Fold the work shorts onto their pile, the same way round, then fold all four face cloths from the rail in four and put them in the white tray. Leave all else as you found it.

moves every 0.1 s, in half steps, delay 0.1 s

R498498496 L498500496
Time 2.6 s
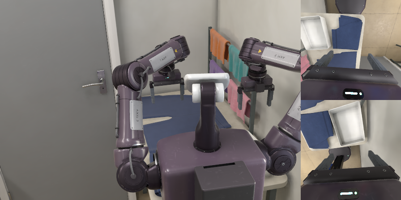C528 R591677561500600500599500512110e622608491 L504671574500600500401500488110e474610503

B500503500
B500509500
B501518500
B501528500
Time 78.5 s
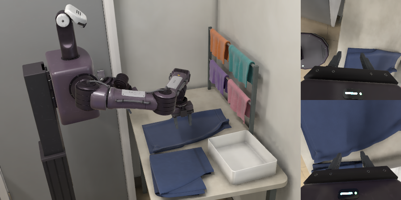C528 R524740631509599506597490520060e498662557 L461738677527593524590467528060e365720682

R498498517500494500500 L486498503500494500500 B501507483
R498500517500494500500 L487500505500494500500 B500507483
R496498518500494500500 L488500504500494500500 B500506484
R495498516500494500500 L487498500502494499500 B500506484
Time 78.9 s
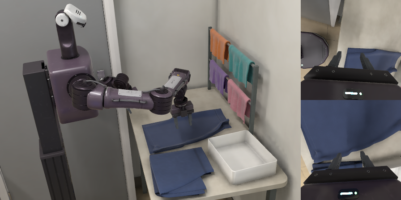C528 R524740631508599506598491520060e495662558 L462738677527593524590467528060e366719687

R496498514502494499500 L487498500502494499500 B500506485
R496500514502494499500 L488500504500494500500 B500506486
R496498514500494500500 L488500504500494500500 B500505487
R498498513 L490498503500494500500 B500504488
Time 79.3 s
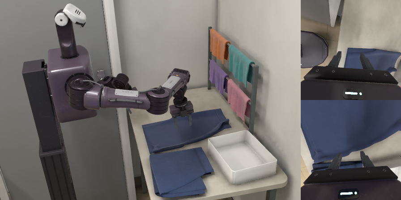C528 R524740631508599506597490520060e492662559 L462738677527593525590466528060e367718693

R498500510500496500500 L491498500 B500504489
R497500508 L491498500500496500500 B500504490
R497498508500496500500 L492500502 B500504491
R497498508 L492500502500498500500 B500503492
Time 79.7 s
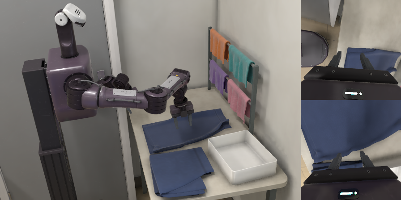C528 R524740630508599506598491520060e490662560 L462738677527593524590467527060e368717696

R498498505 L494498501500498500500 B500502494
R497498504500498500500 L495498498500498500500 B500502496
B500501497
hold
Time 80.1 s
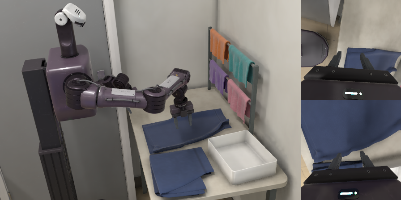C528 R524740631508599506598491520060e489662560 L462738677527593524590467527060e369717697

hold
hold
hold
hold
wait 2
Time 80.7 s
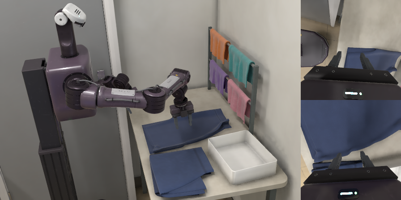C528 R524740630508599506598491520060e489662560 L462738677527593524590467527060e369717697

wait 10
R499502498500500500505 L503500496496500500505
R500504500e501492506 L508500494491502500500
R500506500498500501500e501486511 L510502493489502501500
R502504499e501492515 L511502492489502501500
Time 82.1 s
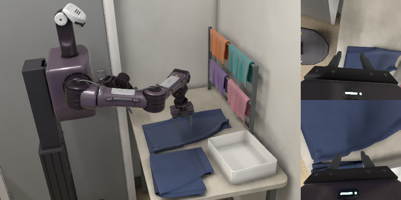C528 R525741630508600505598491520065e489660561 L464738676527595519591469528065e368719691

R501506502499500503500e499492512 L514502493489502501500
R501508502e501492515 L517500493487502500500
R503506501498502501500e499494516 L518502495485502501500
R503506501e499494512 L519502497486502503500
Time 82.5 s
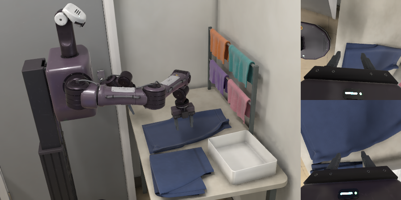C528 R526743631506600504598493519065e489658564 L467739675526596508592473530065e370722677

R500510500499500503500e500494518 L521504498488502502500
R501510502e499498516 L525504500492504502500
R503510501498500501500e499494519 L530504505496504505500
R503512501498502501500e499496519 L531504507499504507500e557512493
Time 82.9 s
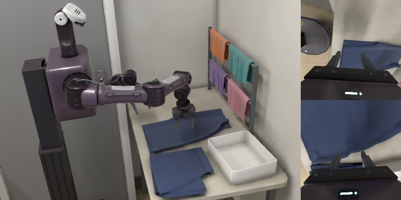C528 R526746631505600503598495519065e489657567 L473740675523597501593478529065e378724668

R501510502499502503500e499496519 L538502507501506506500e562512501
R500512500e499498519 L540506508501506506500
R503510501499500503500e498498522 L545504508499506507500
R500512500e500504521 L545506508499506507500
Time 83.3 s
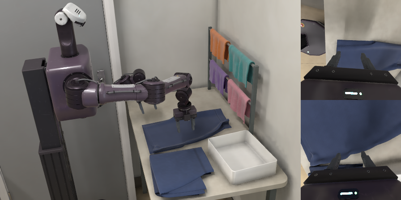C528 R527749632503600503598497518065e489656570 L483741677517598500595483525065e391725668

R500512500498500501500e499508519 L548506509499506507500
R500510500496500502500e494504523 L548506509502506508500
R499512498 L548508509502508508500
R499512498499502503500 L545508508499506507500
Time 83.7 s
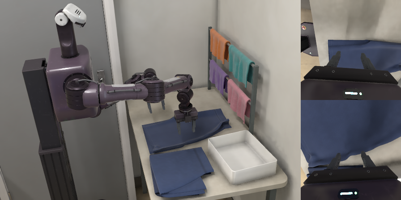C528 R528752632501600501598499518065e488657574 L494743679511599499598490520065e405725669

R497514499 L544510506498504505500
R497512499 L544510506500502504500
R499512498 L545512508502500504500
R499512498 L546514510502500504500
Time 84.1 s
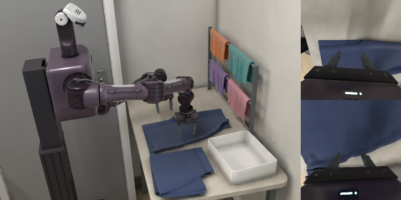C528 R528755632500600501598500517065e488659575 L504746681506600499598494518065e416722671

R497512499 L545514508502500504500
R497510499 L542516507502500504500
R496510497 L537518505502500504500
R496510497 L531518504501500502500
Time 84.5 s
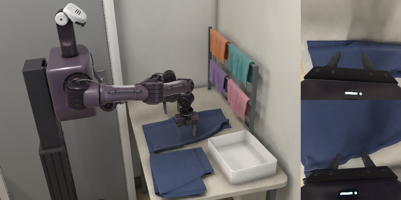C528 R528758632500600500598500517065e488661576 L514750683502600500598498518065e425718673

R497510499 L522518502501500502500
R497508499 L514518501501500502500
R496508497 L508520503501500502500
R498508496 L505522502
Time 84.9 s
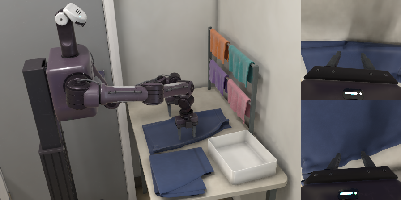C528 R528760632500600501598500517065e487662576 L518755684500600500598500518065e429717674

R499508498 L502522499500500500500
R497506499 L499524498
R496504497 L500524500
R496504497 L500522500
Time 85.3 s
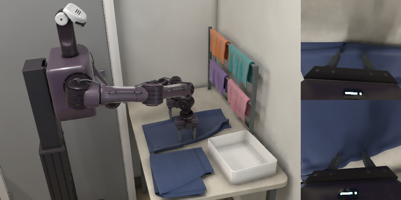C528 R528762632500600501598500517065e487663577 L519761684500600500598500518065e429717674

L499512498
hold
hold
hold
hold
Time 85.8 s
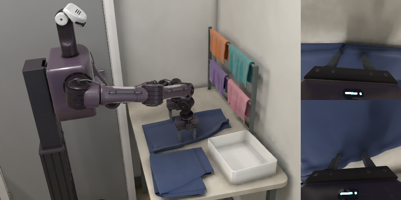C528 R528762632500600501598500517065e487663577 L519763684500600500598500518065e429717674

hold
hold
R498500496 L499498498
hold
hold
R496498497
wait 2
R496502497 L497502499
